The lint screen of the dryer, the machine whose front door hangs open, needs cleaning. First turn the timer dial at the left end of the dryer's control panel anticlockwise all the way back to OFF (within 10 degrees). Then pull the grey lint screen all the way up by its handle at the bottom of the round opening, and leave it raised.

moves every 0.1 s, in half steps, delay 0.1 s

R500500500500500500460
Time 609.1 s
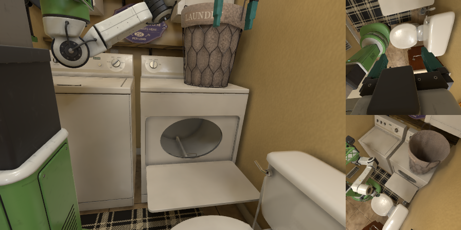C519 R542479393500600500599500516094e482455444

R498504512502500498460
R493514537505498497460
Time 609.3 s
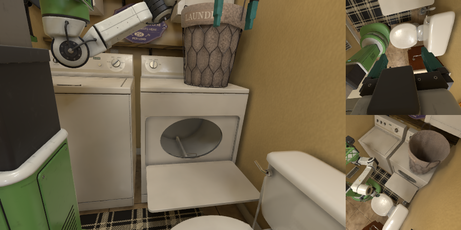C519 R542479393500600500599500516094e482455443

R488522563507498493460
R483528578510498492460
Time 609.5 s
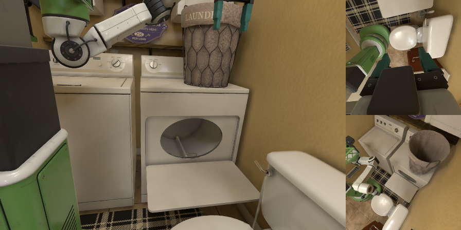C519 R541481398502600502599498517076e481455446

R478532592512498492460
R476534601514496492465
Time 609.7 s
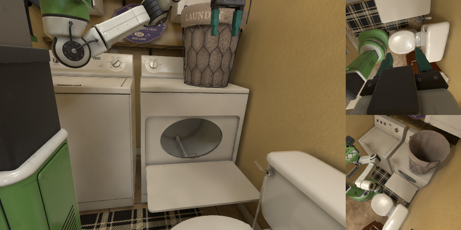C519 R539484406505600506598494517058e478456454

R475534607518494493500
R473532609519494496500
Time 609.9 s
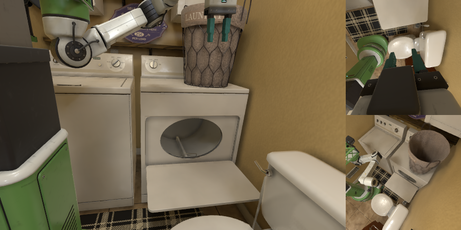C519 R538487415507599510598491518045e473456463

R471532608519494496500
R471530608519494496500
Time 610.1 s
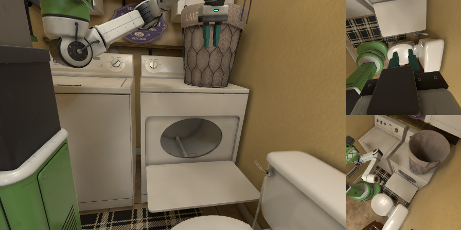C519 R535490426509598517597488519028e467457470

R469526608521494498500e449512553
R469524608523494498500
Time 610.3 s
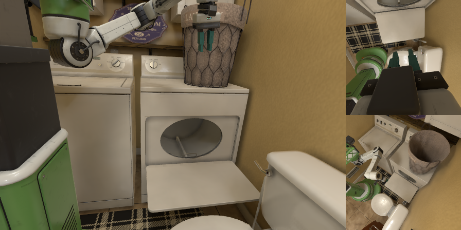C519 R531494440510596526597484521028e461458477

R467524610522494500500
R466522612524492501500
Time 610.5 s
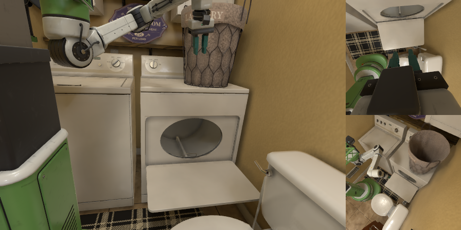C519 R528497452510594534596482521028e456459482

R464520611524492503500
R463518609524494503500
